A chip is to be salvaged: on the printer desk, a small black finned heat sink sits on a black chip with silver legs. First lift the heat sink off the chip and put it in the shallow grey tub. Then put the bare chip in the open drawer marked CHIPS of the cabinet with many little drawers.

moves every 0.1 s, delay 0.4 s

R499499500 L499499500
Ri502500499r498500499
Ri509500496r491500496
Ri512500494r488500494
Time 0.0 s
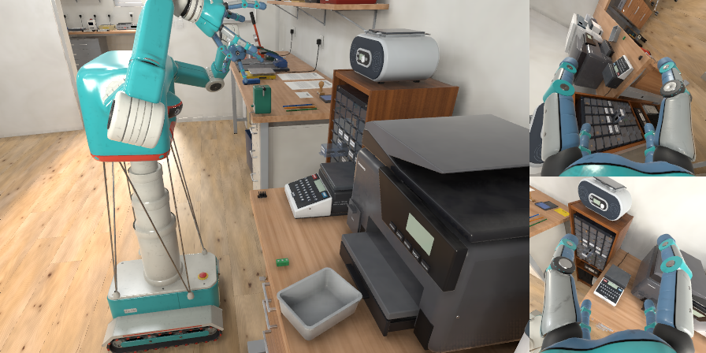C527 R488517481582541539523539411126t500427623i572500623m500572623r428500623e438549413 L480554589530544415405523478126t500573623i573500623m500427623r427500623e438584674

Ri520500488r480500488
hold
Ri512500491r488500491
hold
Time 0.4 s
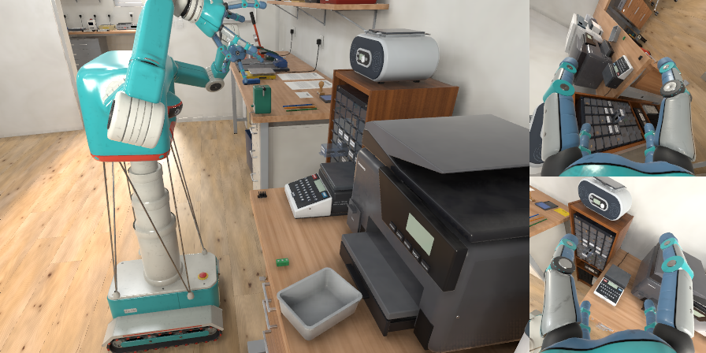C527 R488517481582541539523539411126t500427623i579500620m500572623r421500620e438549413 L480554589530544415405523478126t500573623i573500623m500427623r427500623e438584675

hold
hold
R499495500 L499495500e498494503
R499488500e496489499 L499488500e496482507
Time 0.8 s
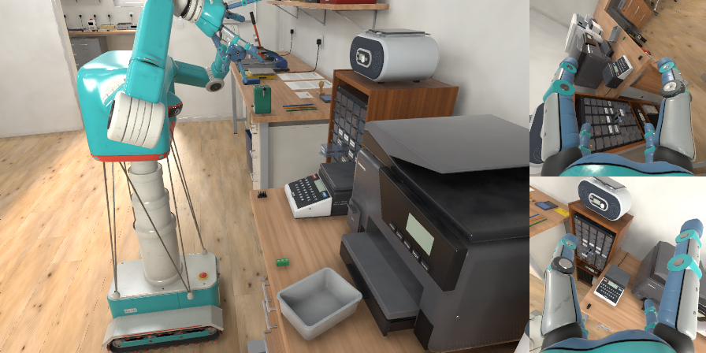C527 R488517481582541539523539411126t500427623i595500610m500572623r405500610e438549413 L480554589530544415405523478126t500573623i573500623m500427623r427500623e438584675

R498480500e493480498 L499480500e495473508
R498476499e493476498 L499476500e495470506
R499477500e495478498 L499477499e494472505
R500484500e498484499 L499484500e493478505
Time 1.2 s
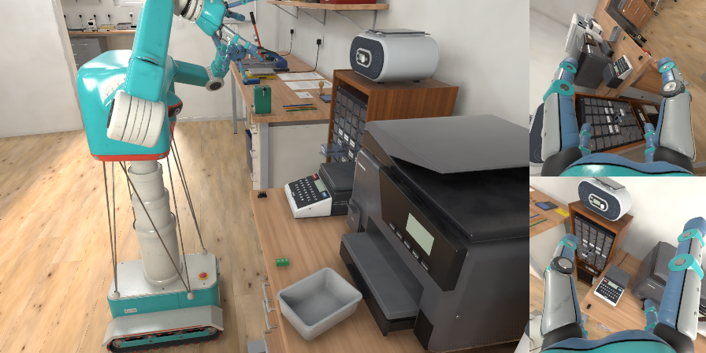C527 R488514481582541539523539411126t500427623i595500609m500572623r405500609e437546412 L480551589530544415405523478126t500573623i573500623m500427623r427500623e437580676

Re499493499 L500493500e495487504
R500498500
hold
hold
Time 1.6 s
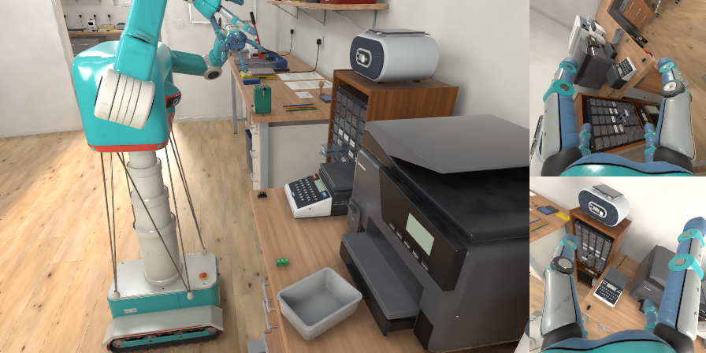C527 R488505481582541539523539411126t500427623i595500609m500572623r405500609e435537412 L480542589530544415405523478126t500573623i573500623m500427623r427500623e435568678

hold
R507507499499501501500t500503500m500497500
R516517498499503503500t500512500m500489500
R524529498498504505500t500512500m500488500
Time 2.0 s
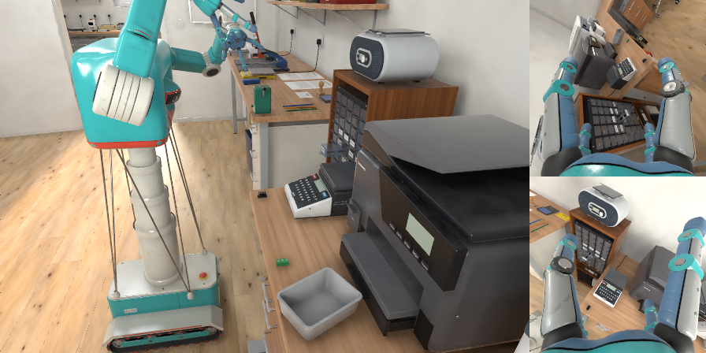C527 R488505481582541539523539411126t500427623i595500609m500572623r405500609e434536412 L480543589530544415405523478126t500573623i573500623m500427623r427500623e434567679

R528537498496505507500t500511500m500489500
R527542498496506507500t500507499m500490499
R524543498496505506500t500505500m500489500
R522545499495504506500t500505500m500489500
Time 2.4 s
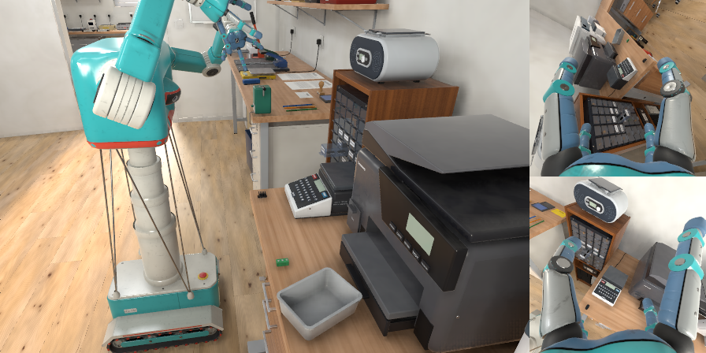C527 R495513480582546536518538409113t500437624i595500609m500563624r405500609e435539412 L480542589530544415405523478126t500573623i573500623m500427623r427500623e434567679

R520546500495504507500t500505500m500488500
R516548501495504507500t500507500m500489500
R513548502494503506500t500508500m500488500
R509549503494502506500t500508500m500488500
